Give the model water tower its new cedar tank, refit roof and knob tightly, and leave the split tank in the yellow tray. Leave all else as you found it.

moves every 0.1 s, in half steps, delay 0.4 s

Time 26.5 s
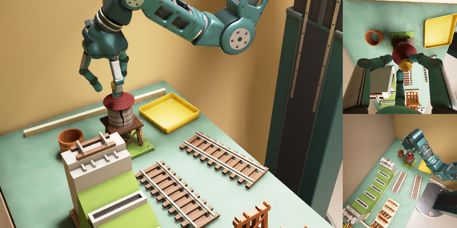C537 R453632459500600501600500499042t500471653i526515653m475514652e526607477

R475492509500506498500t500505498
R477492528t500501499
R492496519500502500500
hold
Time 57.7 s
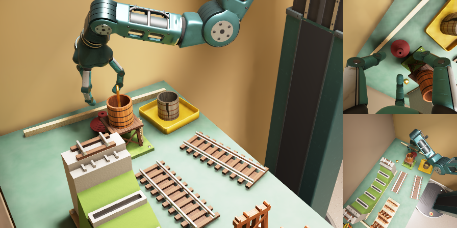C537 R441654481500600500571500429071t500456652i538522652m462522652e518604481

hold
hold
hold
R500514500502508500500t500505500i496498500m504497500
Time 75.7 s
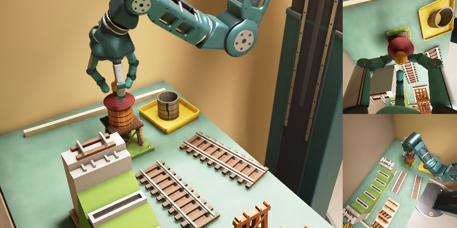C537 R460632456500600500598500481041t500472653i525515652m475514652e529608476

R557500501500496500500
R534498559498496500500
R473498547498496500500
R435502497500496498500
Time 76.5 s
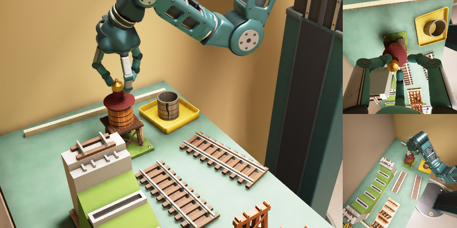C537 R460631462500600500599500487041t500471653i525514652m475514652e529609479

R471498545500496500500
R438500494500496500500
R476500451500496500500
R539502447500496500500
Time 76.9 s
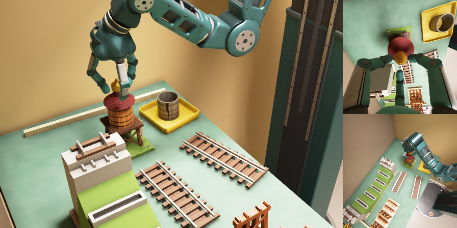C537 R460632456500600500600500491041t500472653i525515652m475514652e530609477

R554502506500496500500
R527498562500496502500
R470496542500496500500
R436500492500496498500
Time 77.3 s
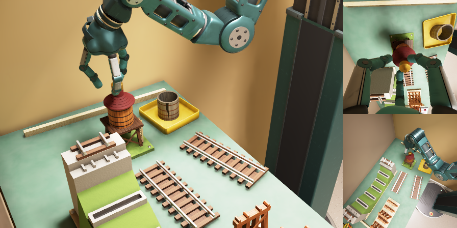C537 R455631458500600500600500495041t500471653i525514652m474515652e526607477

R476502453
R542502452
R555500509
R529498560500498502500
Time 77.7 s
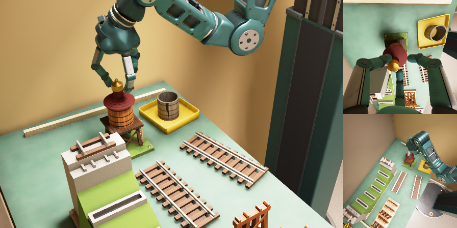C537 R459631462500600500600500498041t500471653i525514652m475514652e530609479

R497498540498492500500
R479502495500488498500
R477502476500490500500
hold
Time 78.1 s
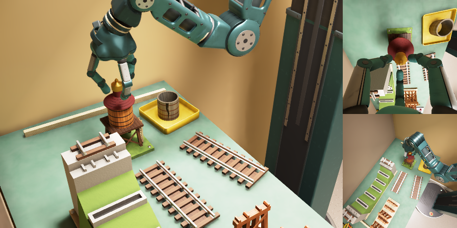C537 R461632457500600501600500499041t500471653i525515652m475514652e531609478

hold
hold
hold
hold
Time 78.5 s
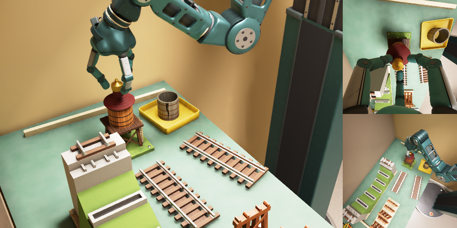C537 R458632460500600500600500506040t500471653i525514652m475514652e529609479

R497500503
R497502503
hold
R502500500
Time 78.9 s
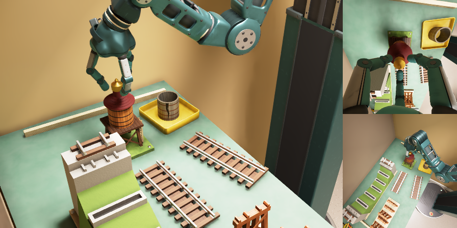C537 R459632459500600500600500507040t500472653i525514652m475514652e529609479

hold
hold
Rt500506500i496497500m504497500
Rt500511500i491495500m509495500
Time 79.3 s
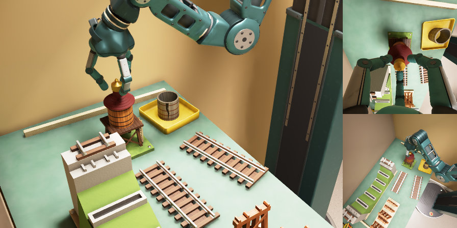C537 R458632459500600500600500507040t500472653i525514652m475514652e529609479

Rt500511500i490494500m510494500
Rt500508497i489494496m511494496
Rt500518490i478487486m523487485
Rt500528482i469482475m534480473
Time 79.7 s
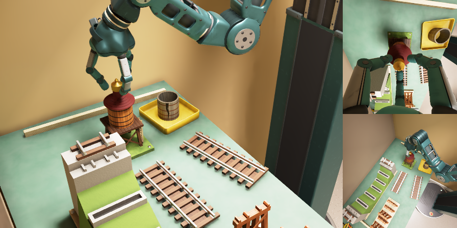C537 R458632460500600500600500507039t500473653i524514652m476514652e529609479

R500498500500516500500t500522487i476486483m527484481
R500498500500542500500t500522488i476486483m528484481
R500496500500562500500t500522488
R500496500500568500500t500524486i474485480m530482478
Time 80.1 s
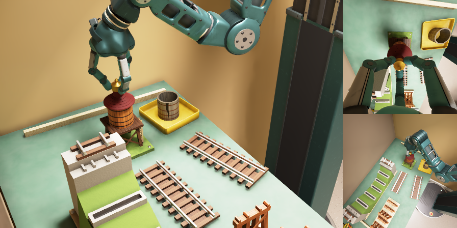C537 R458632459500600500600500507022t500480652i515509651m482510652e529609479

R500498500500570500500t500527484i471483477m533481474
R500496502500570500500t500529481i467481473m536479470
R500496502500570500500i468481473
R500496502502570500500
